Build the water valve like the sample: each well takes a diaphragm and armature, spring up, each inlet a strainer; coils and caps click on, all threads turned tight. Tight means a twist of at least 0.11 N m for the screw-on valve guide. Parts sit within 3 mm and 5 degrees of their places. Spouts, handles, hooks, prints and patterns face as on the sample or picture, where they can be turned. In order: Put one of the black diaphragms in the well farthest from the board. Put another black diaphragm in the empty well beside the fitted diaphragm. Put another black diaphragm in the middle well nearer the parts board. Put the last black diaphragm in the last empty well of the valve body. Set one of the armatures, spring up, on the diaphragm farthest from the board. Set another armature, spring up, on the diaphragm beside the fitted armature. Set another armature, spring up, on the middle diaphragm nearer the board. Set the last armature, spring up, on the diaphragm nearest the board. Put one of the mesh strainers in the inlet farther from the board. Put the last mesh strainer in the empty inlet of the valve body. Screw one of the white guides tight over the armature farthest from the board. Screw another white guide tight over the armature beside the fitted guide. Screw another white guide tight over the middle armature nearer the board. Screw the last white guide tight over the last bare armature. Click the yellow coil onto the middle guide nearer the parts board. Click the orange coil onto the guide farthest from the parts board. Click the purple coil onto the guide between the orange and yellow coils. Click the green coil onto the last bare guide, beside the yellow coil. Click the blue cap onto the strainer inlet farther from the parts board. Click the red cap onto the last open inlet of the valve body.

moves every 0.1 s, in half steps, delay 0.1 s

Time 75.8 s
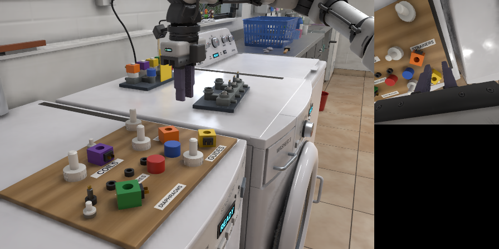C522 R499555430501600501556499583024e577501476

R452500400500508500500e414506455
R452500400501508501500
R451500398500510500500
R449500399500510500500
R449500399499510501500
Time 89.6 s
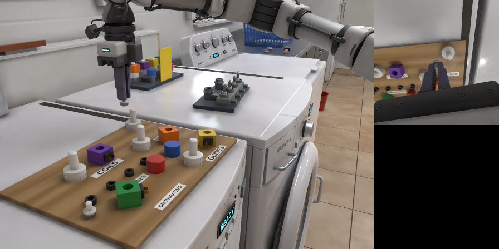C522 R467555434500600500533500595007e552509465

R564500600
R564500600
R564500600
R564500600
R564500600
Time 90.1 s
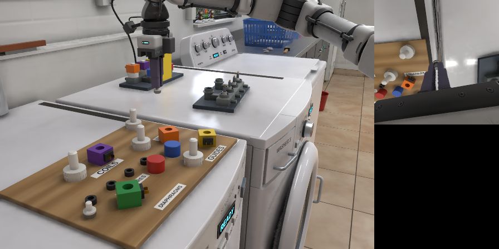C522 R484555460500600500533500595007e572510477

R564500600
R564502600
R562502601
R562500601e555512514
R562498601
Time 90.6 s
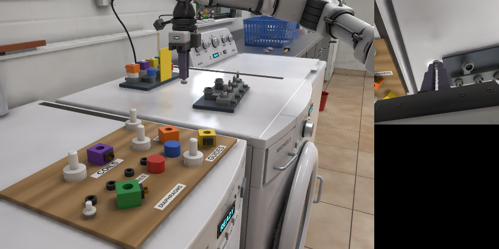C522 R500555486500600500532500595007e590511483

R564500600
R565502601
R564502600
R562504598
R558506594
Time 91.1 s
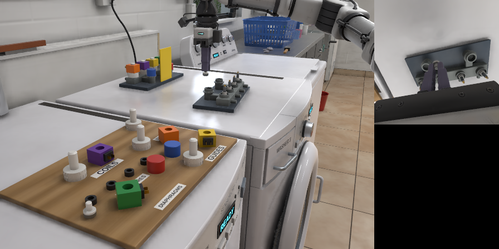C522 R517555512500600500533500595007e601513485

R549510578
R537514556
R520520530
R508524512
R500518503
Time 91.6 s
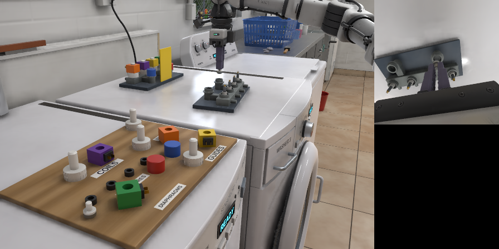C522 R527557529500600500533500595007e606516486

hold
hold
hold
R499502499
R499506499
R497510500
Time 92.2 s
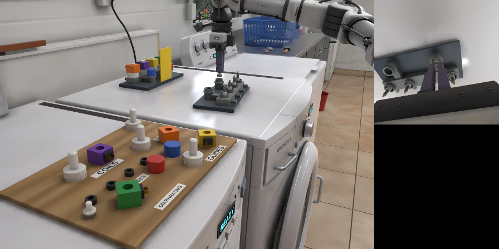C522 R528561530500600500533500595007e606517486

R497512500
R499512499
R500512500
R500512500
R500514500
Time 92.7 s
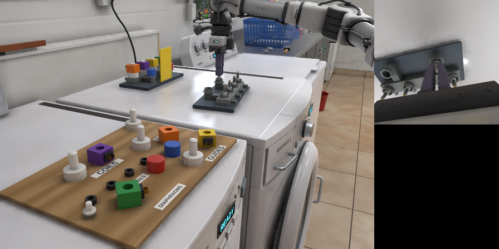C522 R527563530500600500533500595007e606518486

R500518500
R500520500
R500522500
R499522499
R499522499
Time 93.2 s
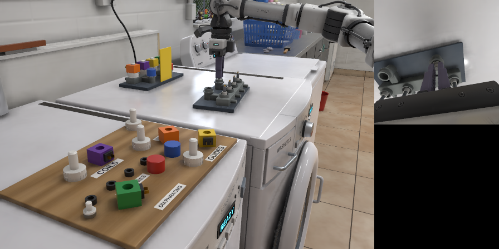C522 R527565530500600500533500595008e606519487

R500522500
R500526500
R500532500
R499502501
hold
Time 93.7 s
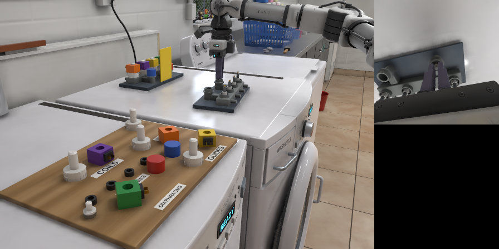C522 R527566530499600501533499594008e606520487

hold
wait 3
R500502500500500500510
hold
hold
hold
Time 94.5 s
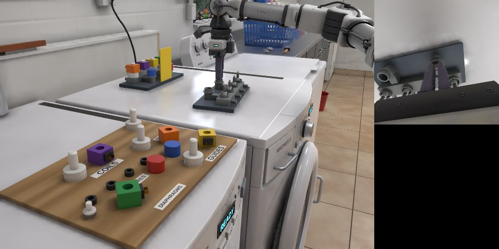C522 R527566530500600500533500595008e606519487

hold
hold
R500494497
R500482497
R496470490
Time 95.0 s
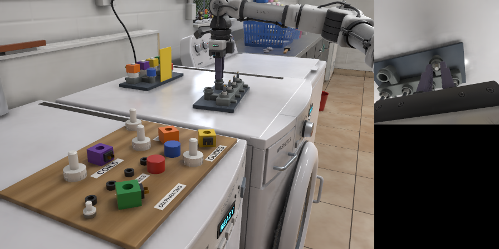C522 R527566530500600500533500595018e606519487

R488464467500504500500
R479464440500506500505
R471472417500508500500
R466482403500508500500
R464490394500508500500
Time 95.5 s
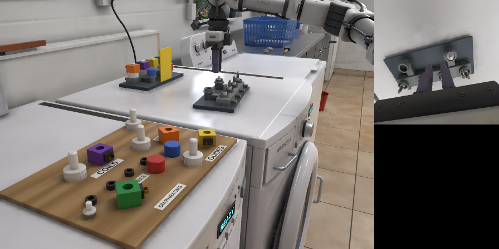C522 R523558519500600500536500593020e607515486

R464494391499508501500
R464498391497508500500
R462500393499510499500
R462500393500508500500
R462500393500508500500
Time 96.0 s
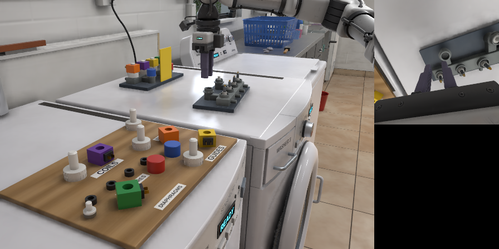C522 R514556491500600500543500590023e603511485

R465500393499508501500
R464500394499508501500
R464500394500508500500
R464500394499508499500e441492487
R462500393499508499500e437496485
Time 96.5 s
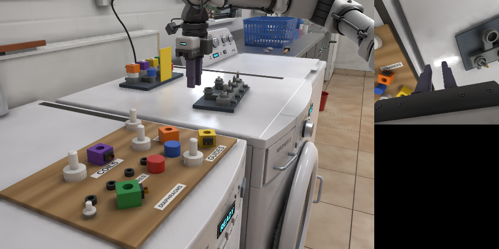C522 R506556466500600501549500587023e593508483

R462500393499508501500e435492481
R462500393499508501500
R465500393500508500500
R465500393500508500500
R464500394500508500500
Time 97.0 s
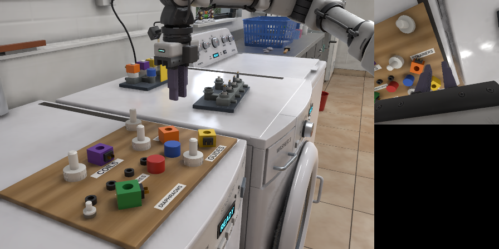C522 R495556435500600500556500583023e575505477

R464500394500510500500
R464500394500510500500
R462500393499508501500
R462500393499508501500
R462500393500508500500
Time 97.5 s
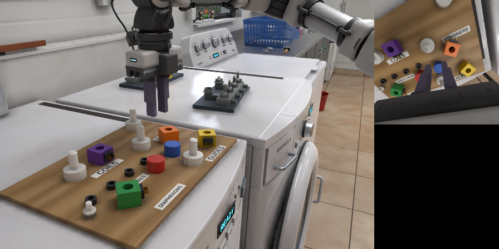C522 R486556408500600500562500578023e556502465

R464500394500508500500
R464500394500508500500
R464500394500508503500
R464502394500508503500
R464502394500508500500
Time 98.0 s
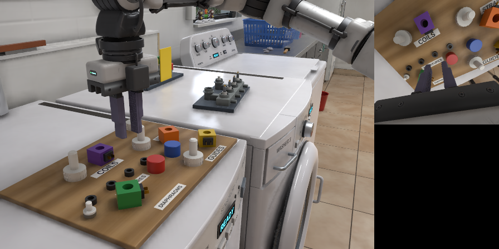C522 R476556380500600500568500573023e538500446

R465504396500508500500
R467508404499508501500
R474512426500508503500
R482516449501508501500
R491520476500506500500
